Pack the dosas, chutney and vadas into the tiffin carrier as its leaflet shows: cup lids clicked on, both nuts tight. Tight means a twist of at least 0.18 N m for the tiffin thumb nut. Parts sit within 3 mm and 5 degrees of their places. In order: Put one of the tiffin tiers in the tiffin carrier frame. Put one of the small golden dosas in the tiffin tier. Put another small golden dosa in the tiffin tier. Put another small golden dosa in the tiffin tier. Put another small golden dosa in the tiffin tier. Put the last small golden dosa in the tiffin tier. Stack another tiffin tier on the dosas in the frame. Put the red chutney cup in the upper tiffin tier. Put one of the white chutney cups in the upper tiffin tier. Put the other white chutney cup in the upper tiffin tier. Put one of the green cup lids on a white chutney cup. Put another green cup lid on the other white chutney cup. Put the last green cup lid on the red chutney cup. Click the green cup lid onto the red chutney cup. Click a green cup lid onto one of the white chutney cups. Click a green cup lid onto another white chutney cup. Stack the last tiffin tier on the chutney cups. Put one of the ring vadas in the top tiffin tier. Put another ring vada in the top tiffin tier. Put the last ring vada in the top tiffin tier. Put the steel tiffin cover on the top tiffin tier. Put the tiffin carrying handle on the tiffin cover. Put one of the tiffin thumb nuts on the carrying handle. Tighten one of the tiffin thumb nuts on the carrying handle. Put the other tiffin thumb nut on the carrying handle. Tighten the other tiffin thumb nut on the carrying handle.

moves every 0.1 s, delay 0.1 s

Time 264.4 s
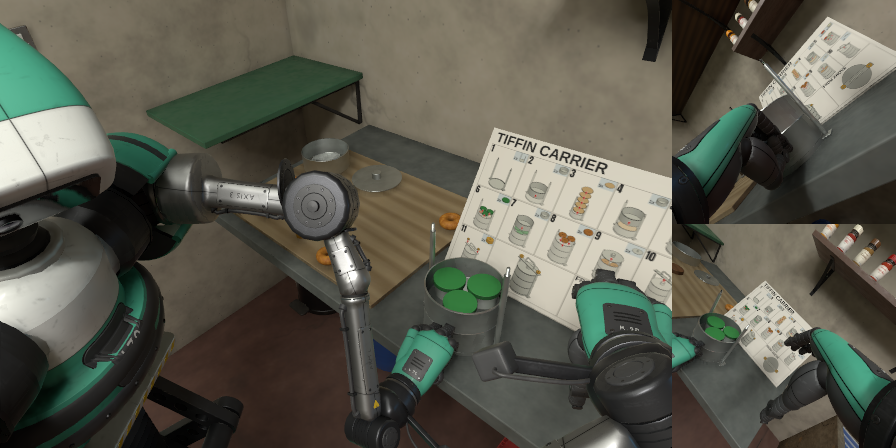C537 R556606331514592536534461586096t515488623i521606624m504606625r487607622l472604602e468600275 L533665378545559567456580459000t521456580i517451625m506457574r490460566l478461560e486591385

L495470491492504507500i500501500e504470524
L498464498488506510500i500503499e503462538
L500463503487507511500e499458544
L501461507486507511500
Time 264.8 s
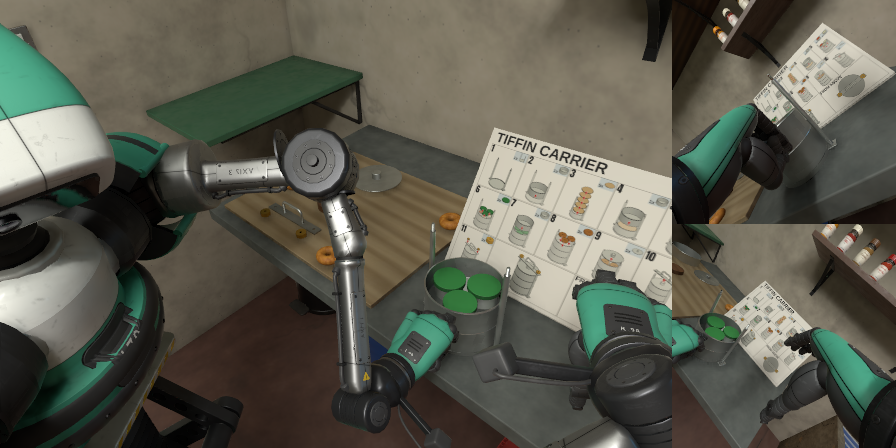C537 R556605331514592536534461586096t515488623i521606624m504606625r487607622l472604602e468600275 L532654374543571556446570452000t521456580i517451625m506457574r490460566l478461560e487580392

L501461509486507512500
L505457516487507511500
L508455523488506510500
L511455530488506509500
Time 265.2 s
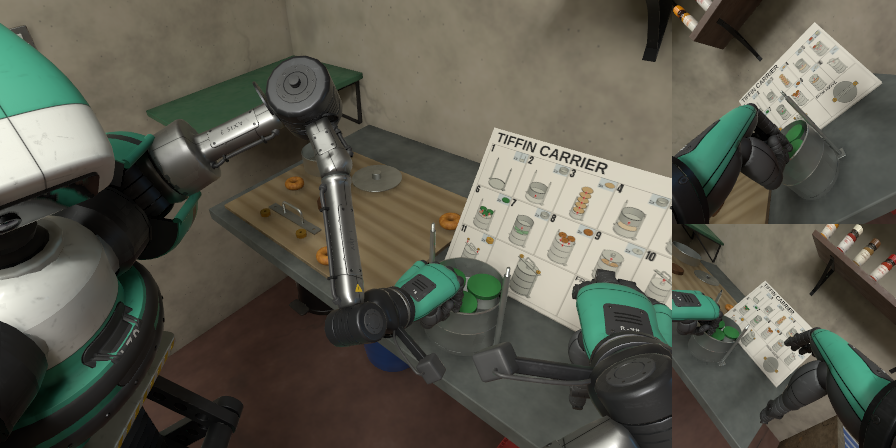C537 R556606331514592536534461586096t515488623i521606624m504606625r487607622l472604602e468599275 L533637379535586537431550447000t521456580i517452625m506457574r490460566l478461560e482564413

L513456533489505509500e468491563
L513459533491505508500e469504558
L513462530492504507500e473512548
L510471523494503505500
